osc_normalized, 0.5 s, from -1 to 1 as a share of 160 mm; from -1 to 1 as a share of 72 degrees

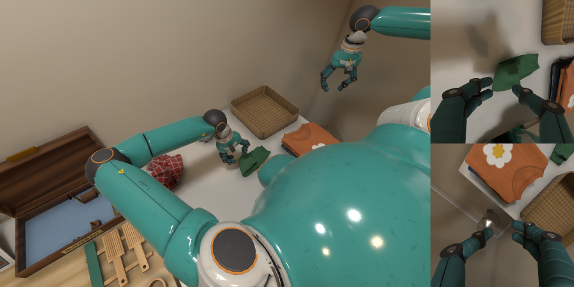R 328 -438 1032, 0 -1 -100, 71 70 -1, 32, tips 0 -25 145, 12 24 147, -12 24 147. L 354 -11 894, -7 -32 -94, -18 -93 33, 32, tips 0 25 145, 12 -24 147, -12 -23 146. Base. Camera 1 254 1545, 55 -27 -79, -53 -85 -8

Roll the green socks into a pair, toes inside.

[0.000, 0.000, 0.000, 0.000, 0.000, 0.000, 0.50, 0.000, 0.000, 0.000, 0.000, 0.000, 0.000, 0.000, 0.000, 0.000, 0.024, 0.105, -0.050, -0.101, 0.013, 0.008, 0.50, 0.000, 0.000, 0.000, 0.000, 0.000, 0.000, 0.000, 0.000, 0.000, 0.000, 0.000, 0.000]
